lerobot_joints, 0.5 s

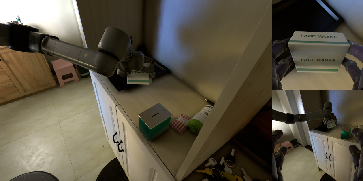R joints 7 25 9 122 112 -86 47, 533 -98 281, 1 100 -7, 99 -2 -14, 151, tips 22 -87 176, 22 87 176, -22 87 176, -22 -87 176. L joints 37 54 -39 89 22 -97 -160, 692 591 106, 17 62 -77, 98 -3 19, 102, tips 22 62 176, 22 -59 176, -22 -59 176, -22 62 176. Torso joints 844. Camera 799 31 498, -16 72 -67, 98 21 0
{"right_j1.pos": 6.7, "right_j2.pos": 24.6, "right_j3.pos": 9.0, "right_j4.pos": 121.7, "right_j5.pos": 111.9, "right_j6.pos": -86.2, "right_j7.pos": 47.5, "right_grip.pos": 100, "right_thumb_x.pos": 22.1, "right_thumb_y.pos": -87.4, "right_thumb_z.pos": 176.0, "right_index_x.pos": 22.1, "right_index_y.pos": 87.2, "right_index_z.pos": 176.1, "right_middle_x.pos": -22.1, "right_middle_y.pos": 87.2, "right_middle_z.pos": 176.1, "right_ring_x.pos": -22.1, "right_ring_y.pos": -87.2, "right_ring_z.pos": 176.1, "left_j1.pos": 37.5, "left_j2.pos": 53.8, "left_j3.pos": -39.4, "left_j4.pos": 89.1, "left_j5.pos": 21.9, "left_j6.pos": -96.5, "left_j7.pos": -160.0, "left_grip.pos": 67, "left_thumb_x.pos": 22.1, "left_thumb_y.pos": 62.5, "left_thumb_z.pos": 176.0, "left_index_x.pos": 22.1, "left_index_y.pos": -58.7, "left_index_z.pos": 175.8, "left_middle_x.pos": -22.1, "left_middle_y.pos": -59.4, "left_middle_z.pos": 175.9, "left_ring_x.pos": -22.1, "left_ring_y.pos": 61.7, "left_ring_z.pos": 175.8, "t1.pos": 844.3}

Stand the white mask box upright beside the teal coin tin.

{"right_j1.pos": 6.7, "right_j2.pos": 24.6, "right_j3.pos": 9.0, "right_j4.pos": 121.8, "right_j5.pos": 111.9, "right_j6.pos": -86.2, "right_j7.pos": 47.5, "right_grip.pos": 100, "right_thumb_x.pos": 22.1, "right_thumb_y.pos": -87.4, "right_thumb_z.pos": 176.0, "right_index_x.pos": 22.1, "right_index_y.pos": 87.2, "right_index_z.pos": 176.1, "right_middle_x.pos": -22.1, "right_middle_y.pos": 87.2, "right_middle_z.pos": 176.1, "right_ring_x.pos": -22.1, "right_ring_y.pos": -87.2, "right_ring_z.pos": 176.1, "left_j1.pos": 34.0, "left_j2.pos": 56.6, "left_j3.pos": -49.0, "left_j4.pos": 98.5, "left_j5.pos": 7.7, "left_j6.pos": -93.1, "left_j7.pos": -161.4, "left_grip.pos": 58, "left_thumb_x.pos": 22.2, "left_thumb_y.pos": 48.2, "left_thumb_z.pos": 176.1, "left_index_x.pos": 22.1, "left_index_y.pos": -35.8, "left_index_z.pos": 174.1, "left_middle_x.pos": -22.1, "left_middle_y.pos": -37.4, "left_middle_z.pos": 174.9, "left_ring_x.pos": -22.1, "left_ring_y.pos": 37.8, "left_ring_z.pos": 174.9, "t1.pos": 844.4}
